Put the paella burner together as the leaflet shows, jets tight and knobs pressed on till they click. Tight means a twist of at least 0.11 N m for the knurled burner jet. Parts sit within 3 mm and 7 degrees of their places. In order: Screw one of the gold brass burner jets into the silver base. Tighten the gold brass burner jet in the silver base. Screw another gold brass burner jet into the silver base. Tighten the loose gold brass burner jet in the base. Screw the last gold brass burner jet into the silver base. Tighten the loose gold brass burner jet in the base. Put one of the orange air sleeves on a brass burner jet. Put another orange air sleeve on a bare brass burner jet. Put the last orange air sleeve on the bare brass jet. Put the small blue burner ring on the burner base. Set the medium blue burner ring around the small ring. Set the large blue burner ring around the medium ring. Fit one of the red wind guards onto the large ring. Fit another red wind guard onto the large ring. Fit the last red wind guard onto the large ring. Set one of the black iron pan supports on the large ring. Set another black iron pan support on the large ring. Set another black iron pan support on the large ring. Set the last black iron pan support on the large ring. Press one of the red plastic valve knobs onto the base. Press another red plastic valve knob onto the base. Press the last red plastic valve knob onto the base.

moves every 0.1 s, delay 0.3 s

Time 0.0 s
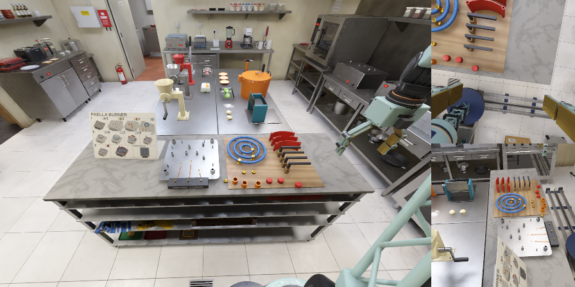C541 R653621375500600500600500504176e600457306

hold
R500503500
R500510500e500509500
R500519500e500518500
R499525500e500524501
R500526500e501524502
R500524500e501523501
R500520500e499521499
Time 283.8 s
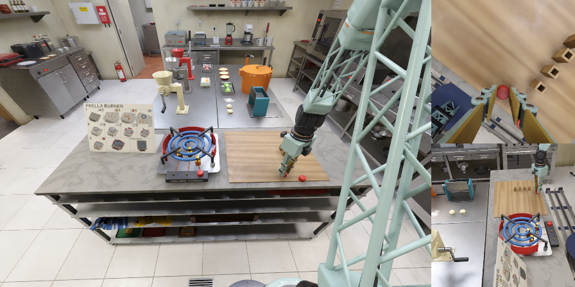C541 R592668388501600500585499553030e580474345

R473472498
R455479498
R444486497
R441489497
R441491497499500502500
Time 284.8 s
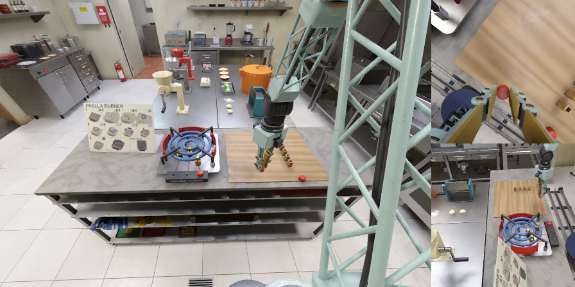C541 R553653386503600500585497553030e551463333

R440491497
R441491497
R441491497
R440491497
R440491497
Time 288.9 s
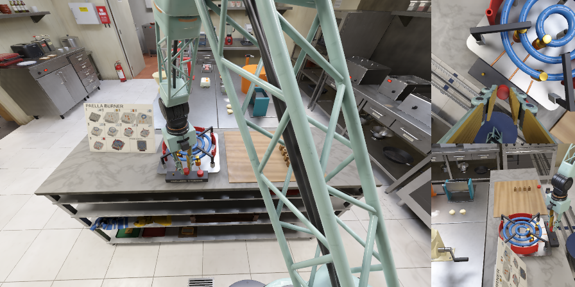C541 R462654381500600500585500553030e499471327

R500501500
R500503499
R500505499500500499500
R500506500
R500505500
R500505500
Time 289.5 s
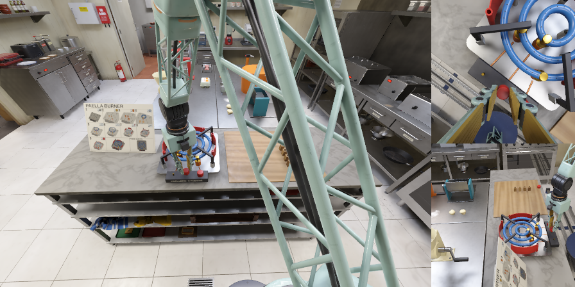C541 R462655381500600500585500553030e498471328

R500506499
R500507500
R500505500
R500503500
R499503500
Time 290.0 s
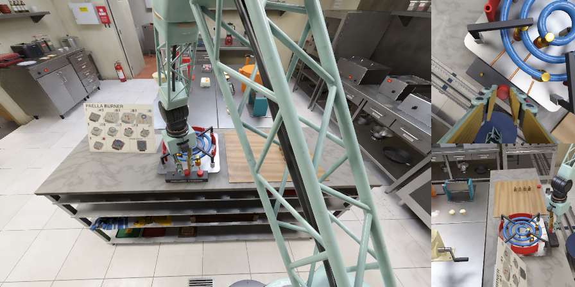C541 R462658381501600500585500553030e497473330

R499503500
R500500500
hold
hold
hold
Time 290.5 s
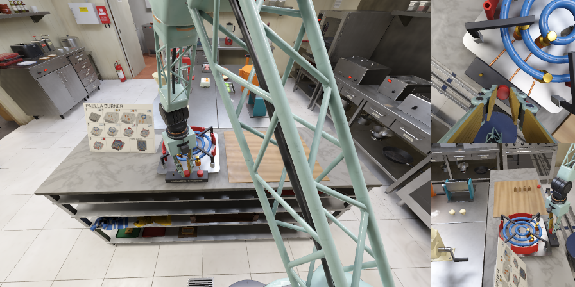C541 R462659381501600500585499553030e496474330

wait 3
R500502499
R500503499
R500505499
R500506500
R500508500
R500509500
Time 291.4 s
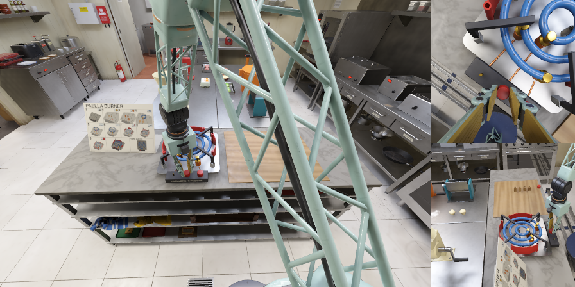C541 R462659381500600500585499553030e496474330

R500510499
R500511499
R499513499
R500501500
hold
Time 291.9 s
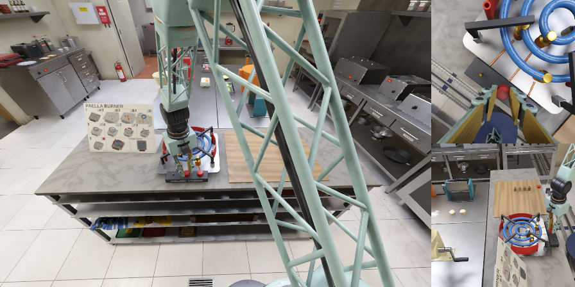C541 R462659381500600500585500553030e496474331

hold
hold
hold
hold
R499499499
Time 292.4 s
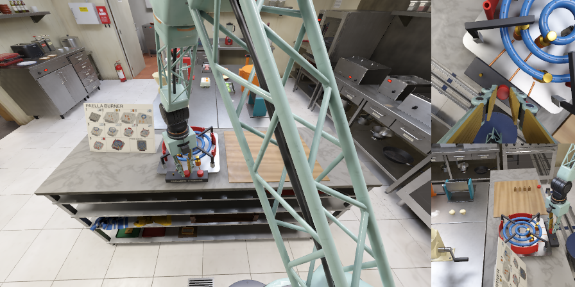C541 R463659381500600500585500553030e496474330

R499498499
hold
hold
hold
R499496499
R499495499
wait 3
R500500500
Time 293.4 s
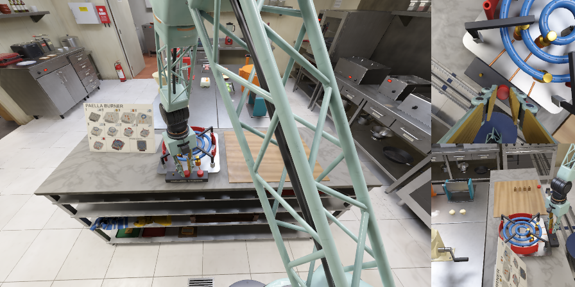C541 R463659381500600500585500553030e496474330

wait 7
R500500500500500500513
hold
hold
hold
hold
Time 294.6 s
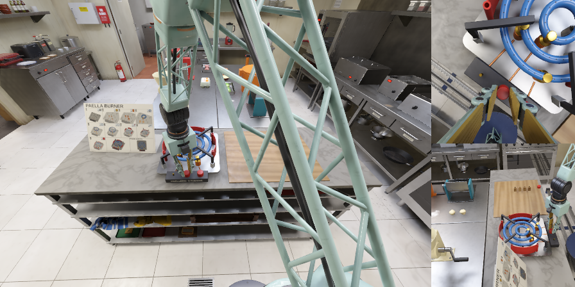C541 R463659381500600500585500553030e496474331

hold
R500497500
R500484500
R501469499500500500506
R506455499
R515455499500500500500
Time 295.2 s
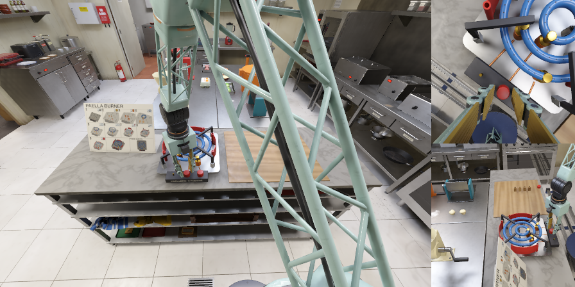C541 R463659381500600500585500553043e497472329

R532471500
R549491500
R557504501499499499500
R559506499499498499500
R558505499
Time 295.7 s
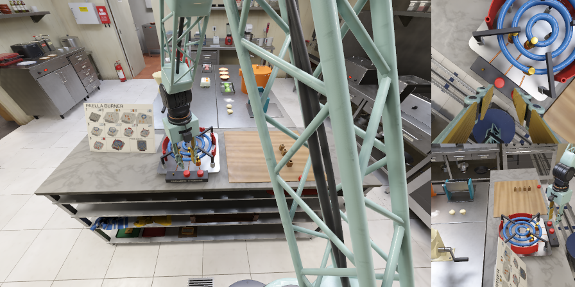C541 R471641381500600501585500553049e510462320

R558506500
R558506499500499498500
R558506499
R558506500500499498500
R559506499
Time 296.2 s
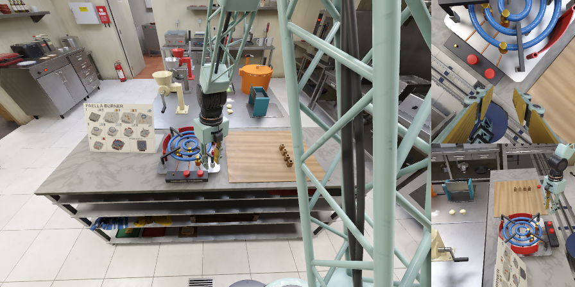C541 R501643381498600500584501555049e526459322

R559507499500499497500
R558506499500499497500
R558506500500499497500
R559506499500499497500
R559507499500499497500
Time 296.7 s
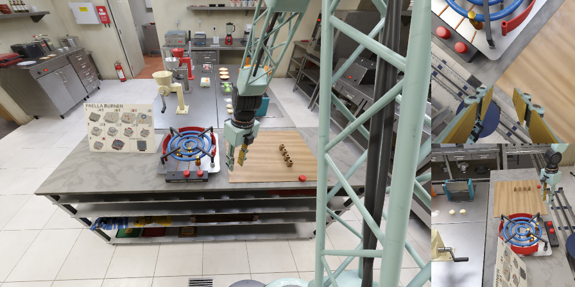C541 R530647381498600500582502557049e542459325

R559507499500499497500
R559506500500499497500
R558506499500499497500
R558506499500499497500
R559507499500499497500
